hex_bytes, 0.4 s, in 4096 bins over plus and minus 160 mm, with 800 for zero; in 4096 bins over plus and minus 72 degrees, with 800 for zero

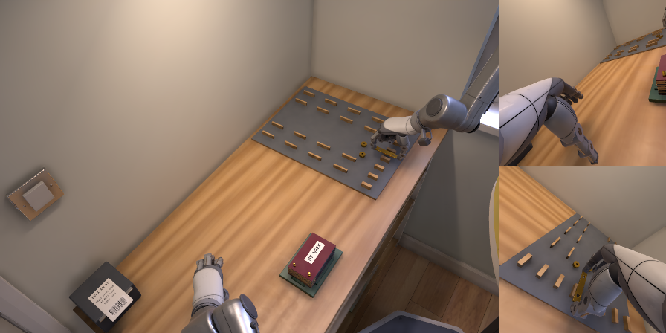R 350 901 824, -1 100 1, -78 -2 63, 44, tips 12 10 134, 16 93 136, 7 48 71, -11 45 63. L -143 889 401, 6 94 33, 24 31 -92, 104, tips 9 10 133, 25 -112 135, 6 -113 135, -11 -113 131. Base. Camera 956, -6 75 66, 100 9 0

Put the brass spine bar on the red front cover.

ACE95E697800800800B907F3800801800800800800800800800800800800800800800800800000800800800800800800800800800800800800800800800
